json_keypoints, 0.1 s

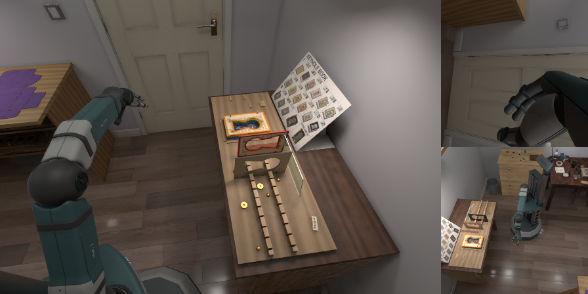R 531 550 205, 66 4 -75, -2 100 4, 21, tips 15 29 125, 24 64 125, 6 65 125. Base. Camera 283 -240 811, 42 48 -77, 74 -68 -2
{"arm": {"points": [452.4, 545.1, 295.7, 531.7, 529.4, 204.7, 531.0, 569.9, 206.1], "thumb": [14.9, 28.9, 124.7], "index": [23.6, 64.2, 125.3], "middle": [6.3, 64.6, 124.9]}, "base": [0.0, 0.0, 0.000]}

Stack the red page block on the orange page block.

{"arm": {"points": [452.6, 544.5, 295.9, 531.8, 529.2, 204.8, 531.0, 569.6, 206.3], "thumb": [15.0, 29.0, 124.7], "index": [23.5, 63.7, 125.0]}, "base": [0.0, 0.0, -0.125]}
